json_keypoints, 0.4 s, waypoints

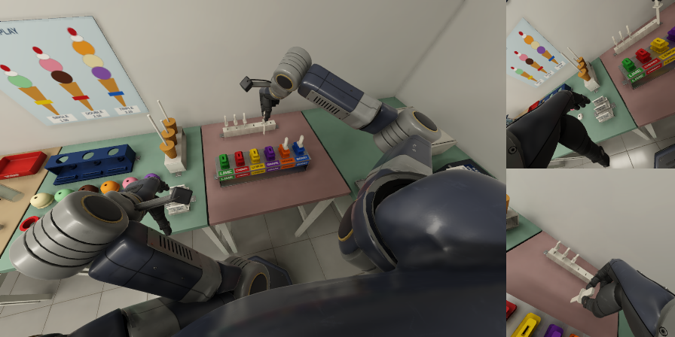R 563 -251 1030, 1 2 -100, 99 -14 1, 4, tips 15 32 124, 16 58 126, 6 44 63, -10 42 56, -22 42 51. L 327 117 1025, 0 0 -100, -100 0 0, 96, tips 15 12 123, 21 -106 124, 4 -106 125, -13 -107 122, -28 -104 102. Base. Camera 100 -28 1421, 54 -20 -82, -36 -93 0
{"right": {"points": [561.6, -253.7, 1149.8, 551.1, -249.1, 1029.8, 575.4, -252.6, 1030.0], "thumb": [15.2, 31.6, 124.1], "index": [15.7, 58.0, 125.7], "middle": [6.3, 44.1, 63.4], "ring": [-9.6, 41.9, 56.3], "little": [-21.8, 41.5, 51.2]}, "left": {"points": [327.3, 117.3, 1144.5, 269.0, 117.5, 1024.6, 385.0, 117.5, 1024.4], "thumb": [15.0, 12.0, 123.1], "index": [21.1, -105.7, 124.2], "middle": [4.0, -106.2, 125.3], "ring": [-12.6, -106.9, 121.5], "little": [-28.2, -104.4, 102.2]}, "base": [0.0, 0.0, 0.000]}

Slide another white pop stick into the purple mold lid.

{"right": {"points": [480.4, -247.7, 1165.4, 471.8, -241.6, 1045.4, 491.6, -244.4, 1045.5], "thumb": [16.2, 42.4, 121.5], "index": [17.3, 47.6, 122.4], "middle": [6.3, 45.2, 62.6], "ring": [-10.6, 42.8, 55.5], "little": [-21.5, 41.5, 51.1]}, "left": {"points": [327.5, 117.0, 1144.7, 269.2, 117.3, 1024.8, 385.2, 117.3, 1024.5]}, "base": [0.1, 0.0, 0.000]}
